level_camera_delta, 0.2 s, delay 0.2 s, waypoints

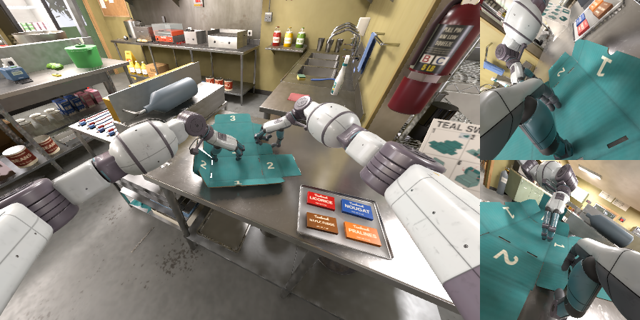R 131 532 704, -21 98 1, -98 -21 1, 27, tips 22 24 135, 25 89 135, 8 54 93. L -59 527 603, -1 96 28, -99 3 -14, 83, tips 20 -4 153, 28 -105 155, 6 -108 155. Base. Head 0 42. Camera 551, 0 67 74, 100 0 0

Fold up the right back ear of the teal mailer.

R485481490500500498497t503503498i500500500m500500500 L499514501499500501498t502496500i502497500m500500500 B500500500
